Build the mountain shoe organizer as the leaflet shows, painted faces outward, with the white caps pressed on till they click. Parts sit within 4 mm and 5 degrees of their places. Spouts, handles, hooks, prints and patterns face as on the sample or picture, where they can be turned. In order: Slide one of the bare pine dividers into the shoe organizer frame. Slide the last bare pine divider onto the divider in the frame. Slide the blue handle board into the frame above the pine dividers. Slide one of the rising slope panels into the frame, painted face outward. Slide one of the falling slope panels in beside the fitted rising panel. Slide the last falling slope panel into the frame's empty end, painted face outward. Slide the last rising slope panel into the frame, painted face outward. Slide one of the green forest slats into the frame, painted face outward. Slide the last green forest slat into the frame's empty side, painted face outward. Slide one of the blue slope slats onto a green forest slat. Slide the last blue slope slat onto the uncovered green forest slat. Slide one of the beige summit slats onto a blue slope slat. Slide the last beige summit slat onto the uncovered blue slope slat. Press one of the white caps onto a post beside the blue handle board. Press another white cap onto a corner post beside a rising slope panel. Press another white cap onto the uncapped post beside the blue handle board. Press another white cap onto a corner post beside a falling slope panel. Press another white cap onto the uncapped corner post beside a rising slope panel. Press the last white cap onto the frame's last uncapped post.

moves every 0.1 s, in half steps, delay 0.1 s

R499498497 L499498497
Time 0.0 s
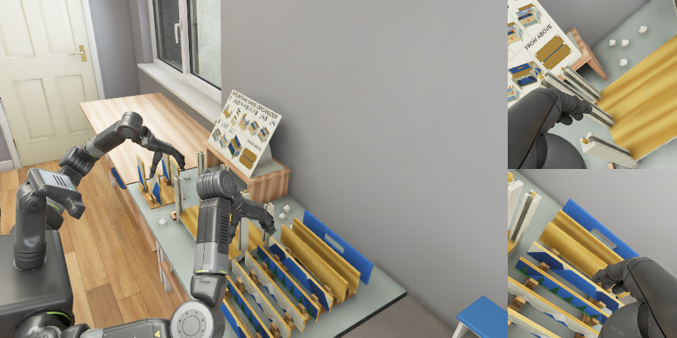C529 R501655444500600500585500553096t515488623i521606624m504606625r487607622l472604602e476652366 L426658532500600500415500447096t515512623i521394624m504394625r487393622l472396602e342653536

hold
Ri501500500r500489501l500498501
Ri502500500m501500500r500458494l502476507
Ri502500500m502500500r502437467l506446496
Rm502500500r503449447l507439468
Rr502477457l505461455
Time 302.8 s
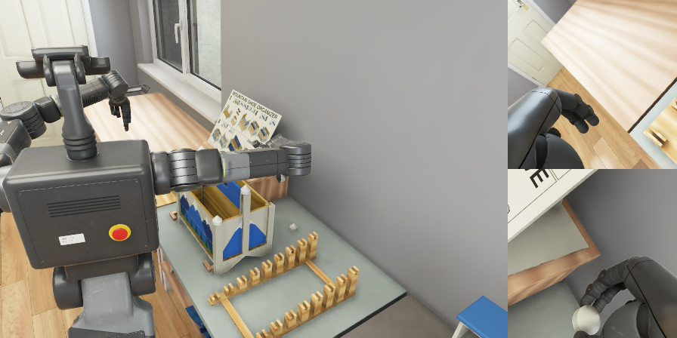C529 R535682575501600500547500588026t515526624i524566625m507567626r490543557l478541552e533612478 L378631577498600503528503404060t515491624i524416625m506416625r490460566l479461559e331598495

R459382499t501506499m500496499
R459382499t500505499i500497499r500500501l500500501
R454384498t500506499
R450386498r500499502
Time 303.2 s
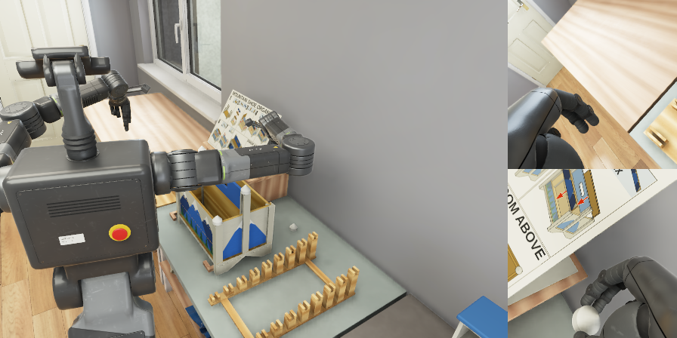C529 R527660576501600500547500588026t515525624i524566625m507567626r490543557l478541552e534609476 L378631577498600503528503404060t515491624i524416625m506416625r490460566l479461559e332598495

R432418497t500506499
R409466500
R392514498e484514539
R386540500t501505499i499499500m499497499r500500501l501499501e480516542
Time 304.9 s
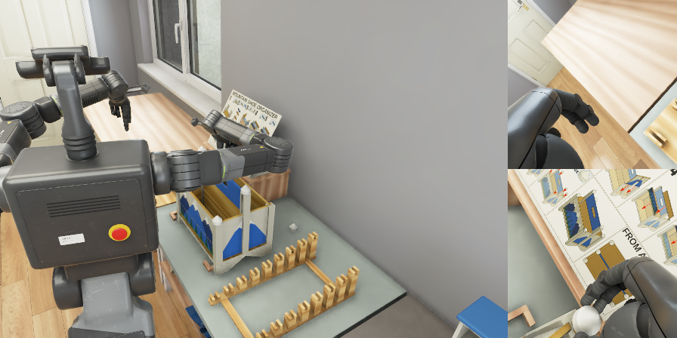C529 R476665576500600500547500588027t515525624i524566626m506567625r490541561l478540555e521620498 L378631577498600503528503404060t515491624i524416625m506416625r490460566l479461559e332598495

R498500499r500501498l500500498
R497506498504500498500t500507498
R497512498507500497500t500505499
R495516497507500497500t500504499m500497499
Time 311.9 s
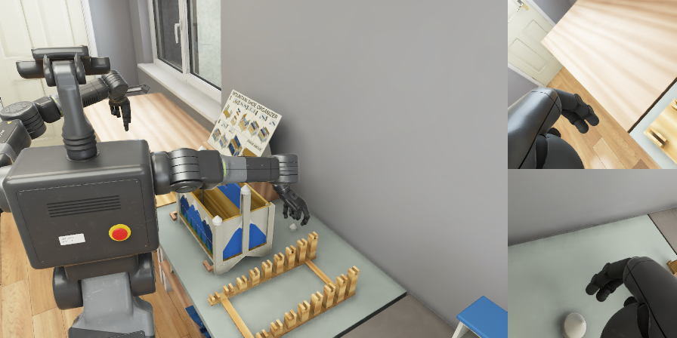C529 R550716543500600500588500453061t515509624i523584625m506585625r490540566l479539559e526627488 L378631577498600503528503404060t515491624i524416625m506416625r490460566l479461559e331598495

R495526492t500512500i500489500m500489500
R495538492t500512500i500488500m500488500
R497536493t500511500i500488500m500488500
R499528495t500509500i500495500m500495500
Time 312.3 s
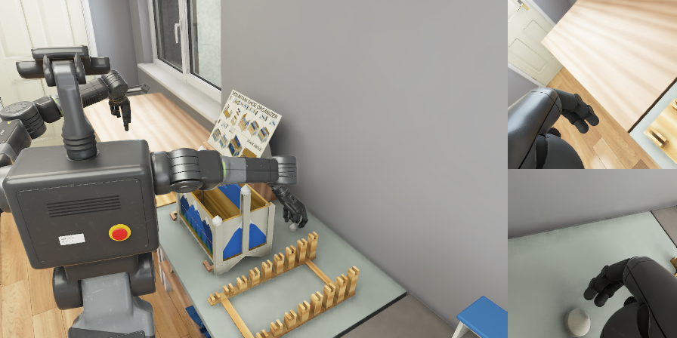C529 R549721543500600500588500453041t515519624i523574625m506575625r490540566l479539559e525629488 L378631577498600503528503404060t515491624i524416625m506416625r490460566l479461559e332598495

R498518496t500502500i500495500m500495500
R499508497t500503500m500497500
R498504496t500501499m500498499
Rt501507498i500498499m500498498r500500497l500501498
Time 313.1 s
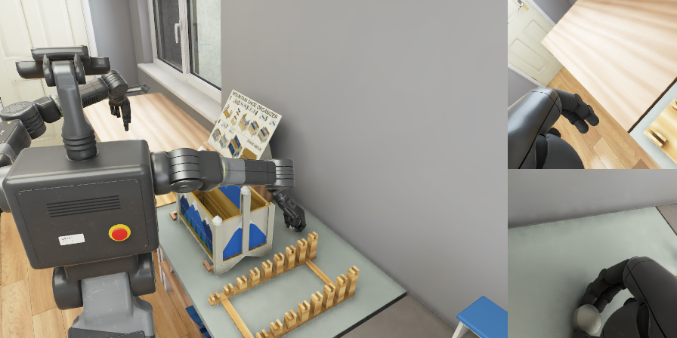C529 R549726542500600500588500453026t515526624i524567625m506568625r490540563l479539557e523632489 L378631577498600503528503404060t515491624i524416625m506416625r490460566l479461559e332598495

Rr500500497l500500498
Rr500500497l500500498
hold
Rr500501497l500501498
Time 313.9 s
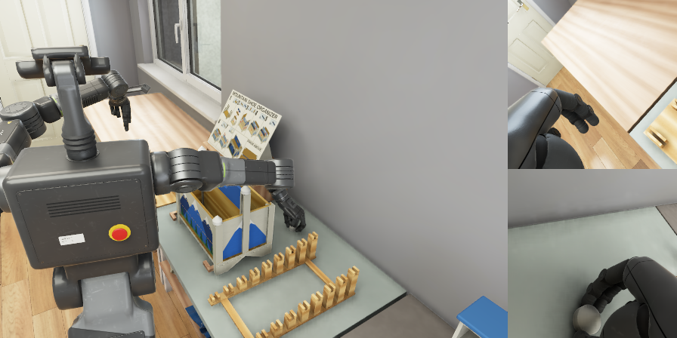C529 R549725542500600500588500453026t515526624i523567625m506567625r490541557l478541552e523632489 L378631577498600503528503404060t515491624i524416625m506416625r490460566l479461559e332598495

R499440495
R492418490t500507499r500502499
R480400474
R466398459
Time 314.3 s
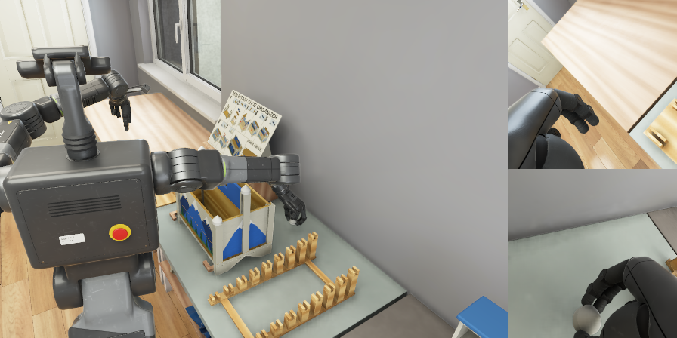C529 R548714541500600500588500453026t515526624i523567625m506567625r490543556l478542551e527626486 L378631577498600503528503404060t515491624i524416625m506416625r490460566l479461559e331598495

R457398447
R454400445
R453402442
R455402443
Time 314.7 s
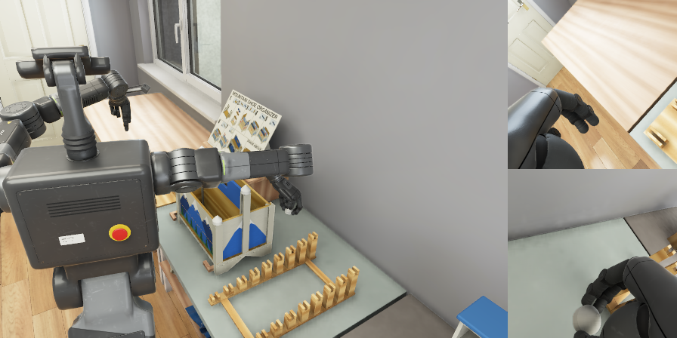C529 R541695532500600500588500453026t515526624i523567625m506567625r490543556l478542551e534613477 L378631577498600503528503404060t515491624i524416625m506416625r490460566l479461559e331598495

R455402443
R454400445
R452404444
R450406440e506464450
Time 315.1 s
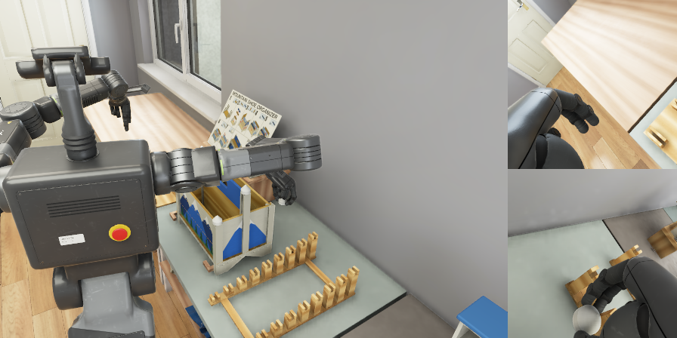C529 R532676521500600500588500453026t515526624i523567625m506567625r490543556l478542551e537602467 L378631577498600503528503404060t515491624i524416625m506416625r490460566l479461559e332598495

R447426436
R449452437
R458480449
R469498465
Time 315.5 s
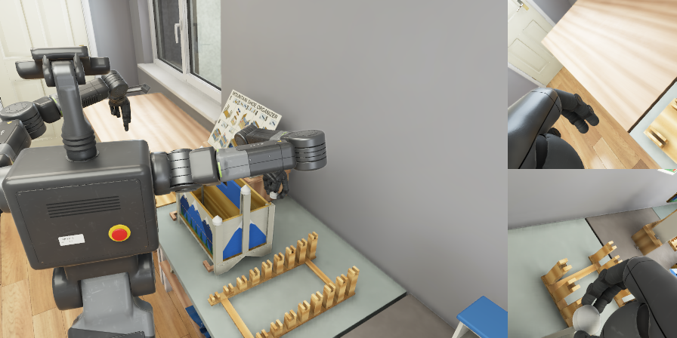C529 R523664510500600500588500453026t515526624i523567625m506567625r490543556l478542551e538595458 L378631577498600503528503404060t515491624i524416625m506416625r490460566l479461559e332598495

R484504484
hold
hold
hold
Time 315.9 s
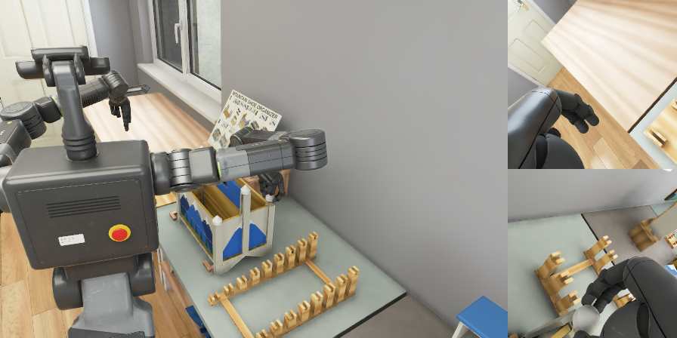C529 R520664507500600500588500453026t515526624i523567625m506567625r490543556l478542551e538594457 L378631577498600503528503404060t515491624i524416625m506416625r490460566l479461559e332598495

hold
R498506499498500499500
R500514500497500498500
R499518502
R499518502498500499500
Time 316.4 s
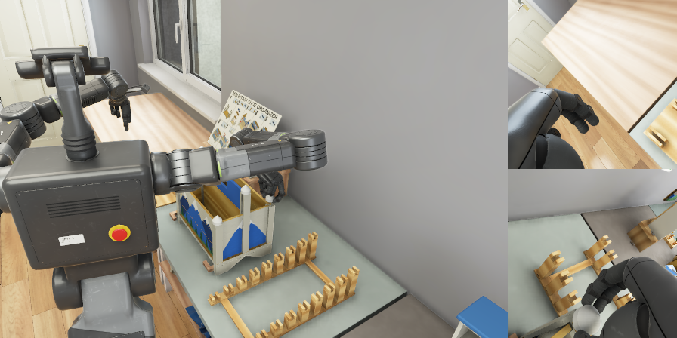C529 R520666507500600498588499453026t515526624i523567625m506567625r490543556l478542551e538595458 L378631577498600503528503404060t515491624i524416625m506416625r490460566l479461559e332598495

R500516500
R499512497
hold
hold
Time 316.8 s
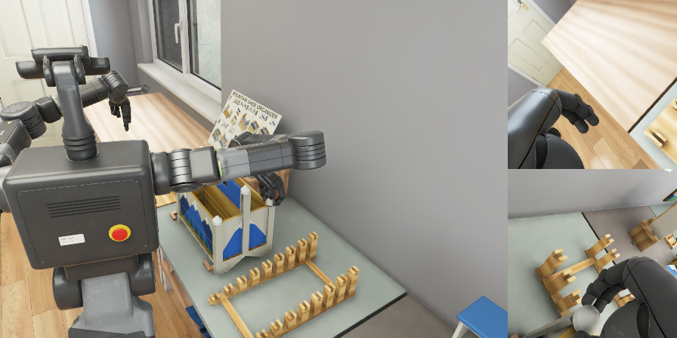C529 R520669507501600497588498453026t515526624i523567625m506567625r490543556l478542551e538596460 L378631577498600503528503404060t515491624i524416625m506416625r490460566l479461559e332598495

R498498499
hold
Rt499507499m500497500
hold
Rt500511497i500495499m500495499r500500501
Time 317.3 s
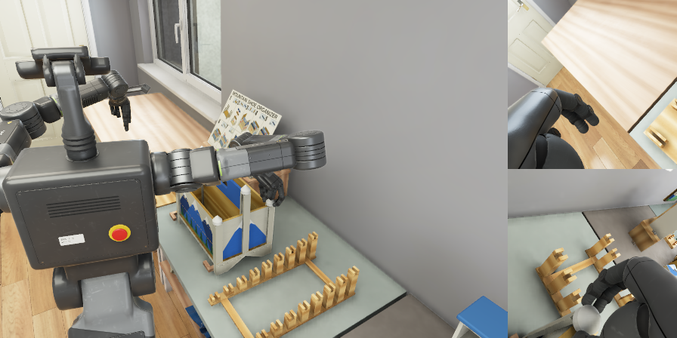C529 R520670507501600498588498453026t514526624i523567625m506567625r490543556l478542551e538596460 L378631577498600503528503404060t515491624i524416625m506416625r490460566l479461559e332598495

R497500498t502524492i499488497m500489495r500499502l501499501
R497504498t504537484i498481494m499482492
R499510497t505538482i497480493m499480491r499500500
R499514497t505539482i496479493m499479491r500501499l500501499
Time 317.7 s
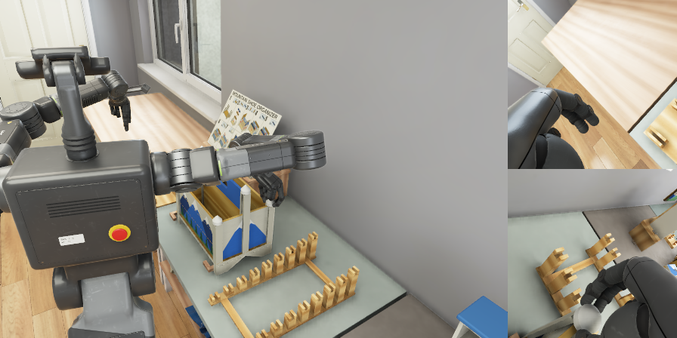C529 R520670507501600498588498453023t514529624i525565625m506567625r490542558l479541552e538596460 L378631577498600503528503404060t515491624i524416625m506416625r490460566l479461559e332598495

R499516497
R499516497
Ri497479492r500500499
hold
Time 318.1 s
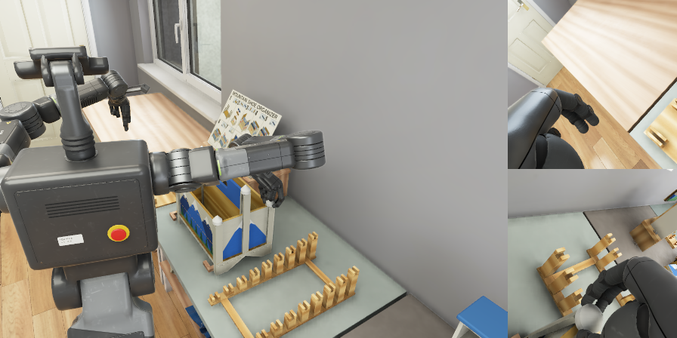C529 R520671507501600498588498453022t513529624i523565625m505566625r490543557l478542551e538596460 L378631577498600503528503404060t515491624i524416625m506416625r490460566l479461559e332598495

R498514496
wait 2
R498506496
R498500496
R498496496
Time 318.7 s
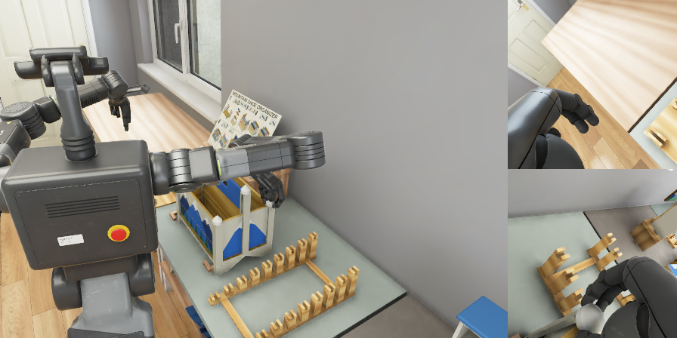C529 R520671507501600498588498453022t513529624i524565625m505566625r490543556l478542551e538596460 L378631577498600503528503404060t515491624i524416625m506416625r490460566l479461559e332598495

R498492496
R498492496
R498492496
hold
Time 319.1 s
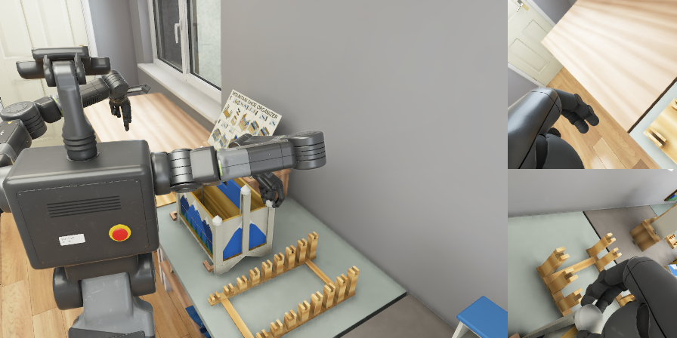C529 R520671507501600497588498453022t513528624i524565625m505566625r490543556l478542551e538596460 L379631577498600503528503404060t515491624i524416625m506416625r490460566l479461559e332598495

hold
R498494496t505531488i498485495m501484494
Rt502511497i499495499m500494498
Rt500499500i500501500m499500500
Rt499499500i499501500m499501500
Rt499499500i499502500m500502500
Rt500499500i500502500m500502500
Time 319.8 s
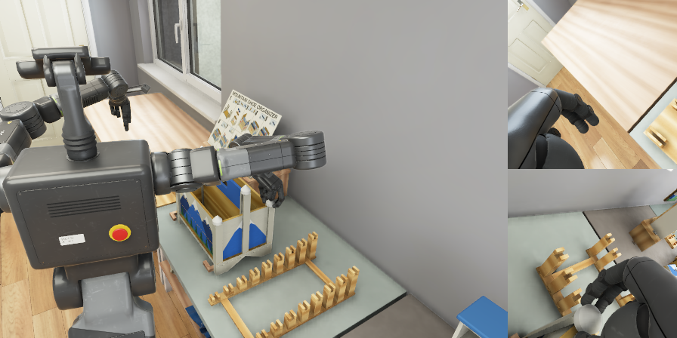C529 R520671507501600497588498453026t513526624i524567625m504568626r490543556l478542551e538596460 L378631577498600503528503404060t515491624i524416625m506416625r490460566l479461559e332598495

Rt500494500i500505500m500505500r500499501l500499501
Rt501488500i500512500m501510500r500500503l500500503
R498488499t502485500i500516500m501515500r500499504l500499504
R498474499t502484500i500517500m501517500r500498507l501497504
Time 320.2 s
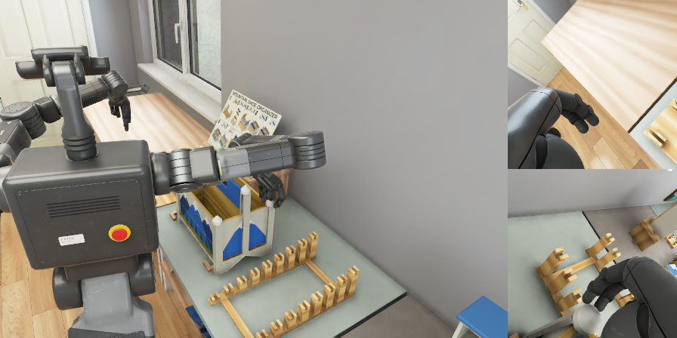C529 R520670507501600498588498453038t513520624i524573625m504573626r490542557l478541552e538596460 L378631577498600503528503404060t515491624i524416625m506416625r490460566l479461559e332598495

R498450499t501487500i500513500m501514500l501498505
R499430495i500507500r500499505
R505412484r500500502e495456465
R508404470r500500502l500500502e488430453
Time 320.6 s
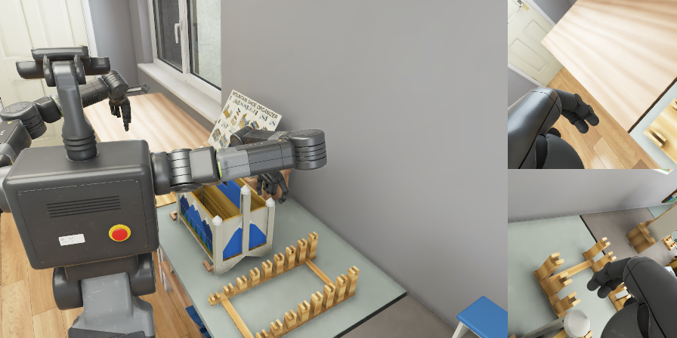C529 R520662507501600498588498453073t515503624i524591626m506591626r490540564l479539558e538594458 L378631577498600503528503404060t515491624i524416625m506416625r490460566l479461559e332598495

R514402457e476402439
R514406453e463388429
R516414454e451388429
R512424461e449406437
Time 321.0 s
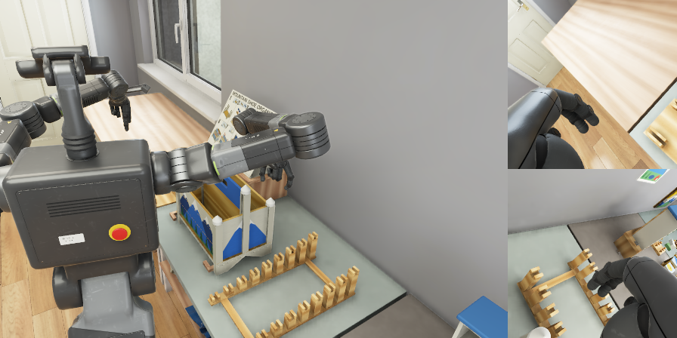C529 R523644500501600498588498453075t515502624i524592626m506592626r490540566l478539560e534577446 L378631577498600503528503404060t515491624i524416625m506416625r490460566l479461559e332598495

R510444471e460440453
R506464482
R503484490
hold
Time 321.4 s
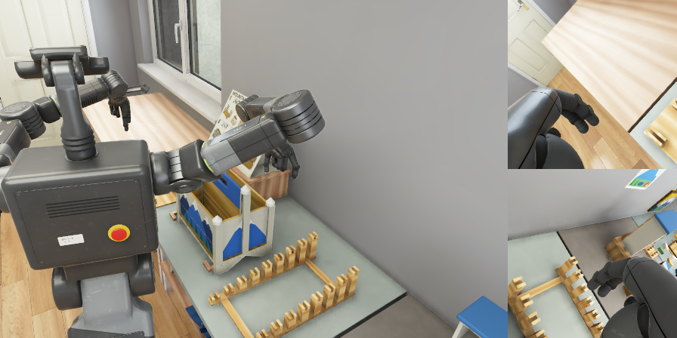C529 R525633494501600498588498453075t515502624i524592626m506592626r490540566l478539560e526564436 L378631577498600503528503404060t515491624i524416625m506416625r490460566l479461559e332598495

R498498499
hold
hold
hold
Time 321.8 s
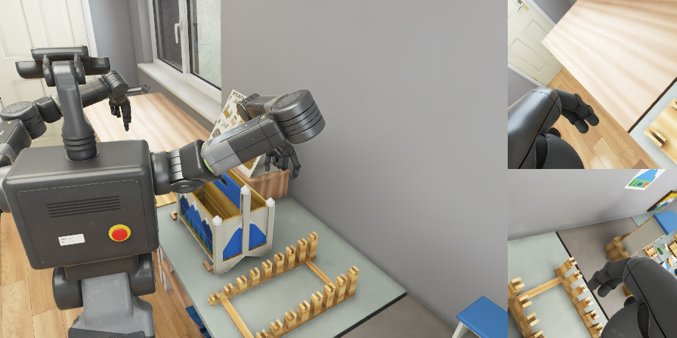C529 R526632494501600498588498453075t515502624i524592626m506592626r490540566l478539560e526564436 L378631577498600503528503404060t515491624i524416625m506416625r490460566l479461559e332598495

hold
hold
hold
hold
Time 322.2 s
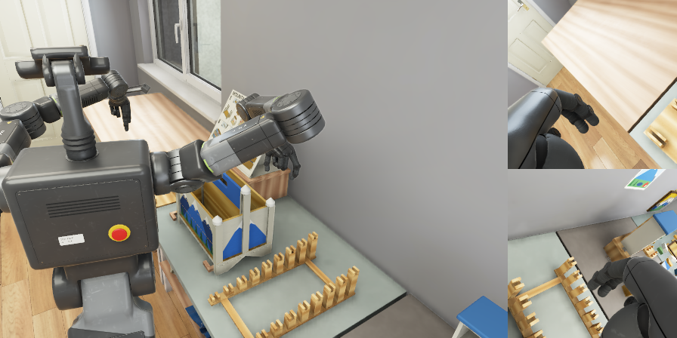C529 R525632494501600498588498453075t515502624i524592626m506592626r490540566l478539560e526564436 L378631577498600503528503404060t515491624i524416625m506416625r490460566l479461559e332598495

hold
hold
R498498499
hold
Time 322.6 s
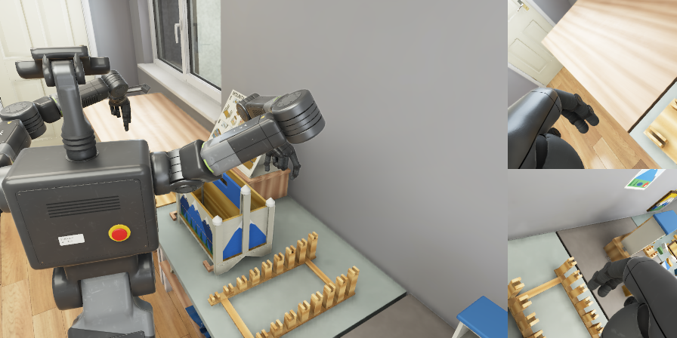C529 R525632494501600498588498453075t515502624i524592626m506592626r490540566l478539560e526564436 L378631577498600503528503404060t515491624i524416625m506416625r490460566l479461559e332598495

done
